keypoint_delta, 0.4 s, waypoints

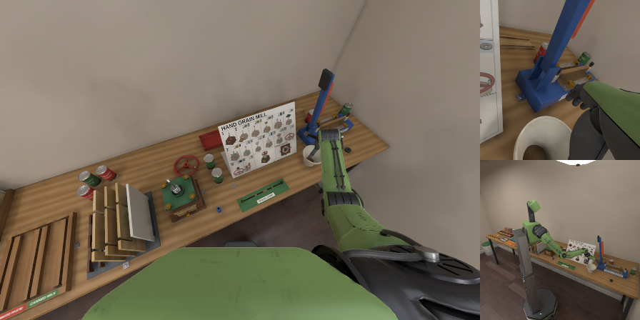R 395 678 500, -1 100 1, 60 0 80, 96, tips 15 -29 113, 21 122 114, 4 123 115, -13 124 111. Base. Head 0 58. Camera 803, 0 85 53, 100 0 0

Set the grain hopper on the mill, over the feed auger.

R505503499502500498501500499t500499500i500500500m500500500r500500500 B500500500
